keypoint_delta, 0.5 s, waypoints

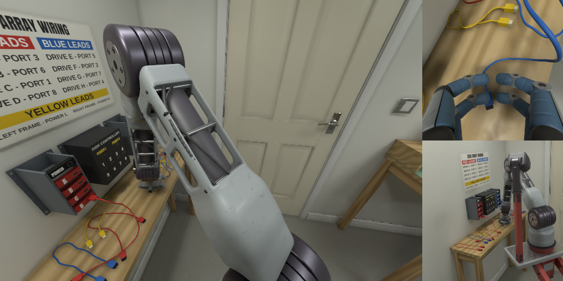R -294 572 536, -27 83 49, 96 18 23, 9, tips 18 -13 131, 18 13 130, -18 13 131, -18 -13 130. Base. Camera 1414, 0 51 86, 100 0 0

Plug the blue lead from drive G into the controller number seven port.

R493504496497499500505500502t500499500i500500500m500500500r500500500 B500500500
